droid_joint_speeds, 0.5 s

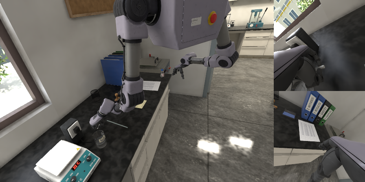R joints -17 23 99 19 -44 5, 387 -400 184, 0 0 -100, 100 0 0, 96, tips 15 -12 123, 26 106 124, 5 106 125, -16 106 122, -40 102 103. L joints -5 7 58 -40 -45 93, 353 421 52, 0 0 -100, -42 -91 0, 0, tips 15 -35 108, 21 -53 109, 5 -45 64, -12 -42 58, -27 -39 52. Torso joints 737. Base. Camera -444 496 758, 76 -40 -51, -52 -85 -10

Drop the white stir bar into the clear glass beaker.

[0.00, 0.00, 0.00, 0.00, 0.00, 0.00, 0.00, 0.000, 0.000, 0.000, 0.000, 0.000, 0.000, 0.000, 0.000, 0.000, 0.000, 0.000, 0.000, 0.000, 0.000, 0.000, -0.28, 0.07, 0.55, 0.23, -0.12, -0.34, 1.00, 0.000, 0.000, 0.000, 0.000, 0.000, 0.000, 0.000, 0.000, 0.000, 0.000, 0.000, 0.000, 0.000, 0.000, 0.000, 0.000, 0.000, 0.000, 0.000]
